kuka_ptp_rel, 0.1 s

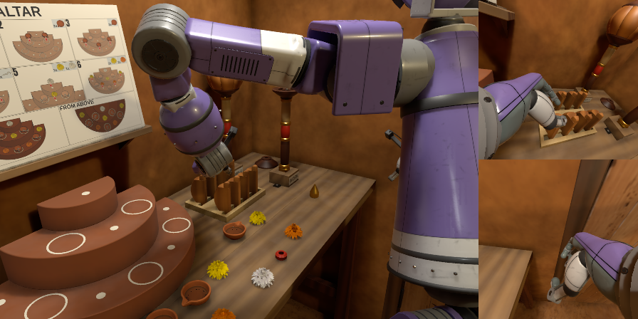R joints 63 50 -80 125 4 -94 140, 435 -183 69, 34 22 -91, 54 -84 0, 30, tips 16 16 107, 16 78 108, 6 43 74, -10 40 66. L joints 26 107 -64 126 125 41 30, 376 394 162, 56 -52 -64, -68 -73 0, 15, tips 15 -26 124, 15 -68 125, 6 -43 74, -10 -40 66. Torso joints 441. Base. Camera -549 451 562, 92 -11 -37, -12 -99 -2

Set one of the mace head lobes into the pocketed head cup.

R: GRIP(30.5)
L: PTP_REL {A1 -0.21, A2 -0.91, A3 -0.02, A4 -0.63, A5 -0.22, A6 0.11, A7 -0.27}
L: GRIP(14.8)
